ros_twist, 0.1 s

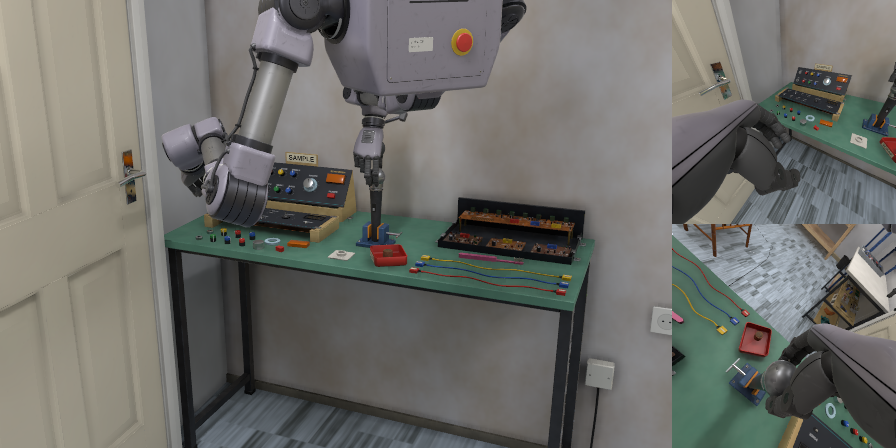R 574 -257 206, 19 -18 -97, -70 67 -26, 47, tips 15 14 125, 23 77 126, 5 76 125, -11 40 66, -27 38 59. L 426 241 257, 0 -55 -83, -100 2 -2, 40, tips 15 -19 124, 23 -74 125, 5 -74 125, -11 -40 66, -27 -37 59. Base. Camera -1214 776 744, 85 -43 -31, -45 -89 -1

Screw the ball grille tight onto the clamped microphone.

right_twist: {linear: {x: 0.006, y: 0.002, z: -0.001}, angular: {x: 0.01, y: 0.00, z: -1.07}}
right_gripper: {position: 0.031}
right_thumb: {thumb_x: 0.000, thumb_y: -0.011, thumb_z: 0.001}
right_index: {index_x: 0.000, index_y: 0.000, index_z: 0.000}
right_middle: {middle_x: 0.000, middle_y: 0.000, middle_z: 0.000}
right_ring: {ring_x: 0.000, ring_y: 0.000, ring_z: 0.000}
right_little: {little_x: 0.000, little_y: 0.000, little_z: 0.000}
left_twist: {linear: {x: 0.000, y: 0.000, z: 0.000}, angular: {x: 0.00, y: 0.00, z: 0.00}}
left_gripper: {position: 0.040}
left_thumb: {thumb_x: 0.000, thumb_y: 0.000, thumb_z: 0.000}
left_index: {index_x: 0.000, index_y: 0.000, index_z: 0.000}
left_middle: {middle_x: 0.000, middle_y: 0.000, middle_z: 0.000}
left_ring: {ring_x: 0.000, ring_y: 0.000, ring_z: 0.000}
left_little: {little_x: 0.000, little_y: 0.000, little_z: 0.000}
cmd_vel: {linear: {x: 0.000, y: 0.000}, angular: {z: 0.00}}
